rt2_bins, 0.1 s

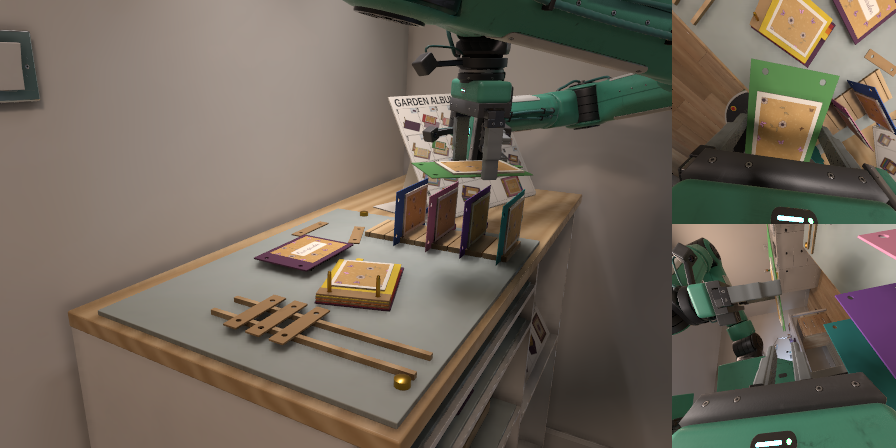R 420 58 198, -64 75 -14, 11 -9 -99, 22. L 411 190 193, 1 -1 -100, 72 -70 2, 104. Base. Camera 94 936 335, 59 -76 -29, -79 -61 0

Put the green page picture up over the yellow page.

0 126 126 126 119 120 136 205 134 132 123 128 129 143 27 128 128 128
